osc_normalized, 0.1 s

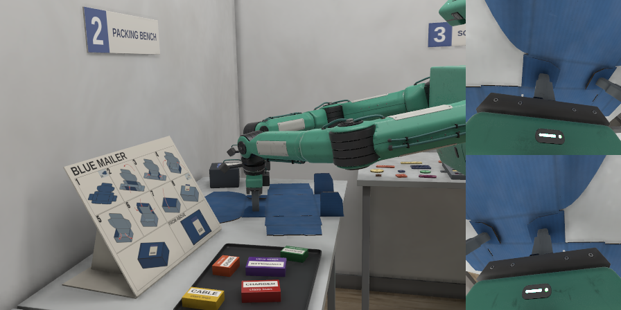R 707 -159 21, 1 21 -98, 1 -98 -21, 0. L 707 0 21, 0 -21 -98, 1 -98 21, 0. Base. Camera 641 1388 449, 9 -98 -19, -100 -9 -4

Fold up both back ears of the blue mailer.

[0.000, 0.000, 0.000, 0.000, 0.000, 0.000, 0.99, -0.001, 0.002, -0.002, 0.005, 0.002, 0.001, 1.00, 0.000, 0.000, 0.000]
